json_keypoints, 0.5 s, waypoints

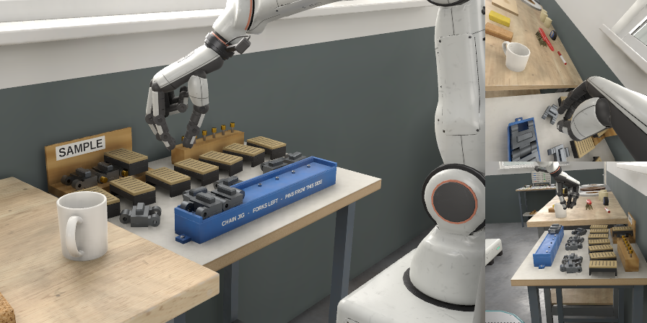R 603 151 186, 0 1 -100, 69 72 1, 14, tips 21 49 177, 35 84 179, 9 84 179, -14 57 86, -30 57 78. Base. Camera -289 966 538, 63 -71 -32, -75 -67 2
{"arm": {"points": [603.3, 149.3, 305.7, 591.8, 138.7, 185.5, 615.1, 163.0, 185.8], "thumb": [21.2, 48.8, 177.1], "index": [34.9, 83.5, 179.4], "middle": [9.2, 84.0, 179.0], "ring": [-13.6, 57.3, 86.4], "little": [-29.7, 56.7, 78.0]}, "base": [0.0, 0.0, 0.000]}

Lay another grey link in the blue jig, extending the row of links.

{"arm": {"points": [626.5, 173.4, 271.9, 582.8, 164.4, 151.8, 670.3, 183.3, 152.0], "thumb": [21.2, 20.9, 176.4], "index": [33.2, 111.9, 177.9], "middle": [9.4, 112.0, 177.5], "ring": [-14.6, 57.4, 93.1], "little": [-30.4, 55.5, 84.1]}, "base": [0.1, 0.0, 0.000]}
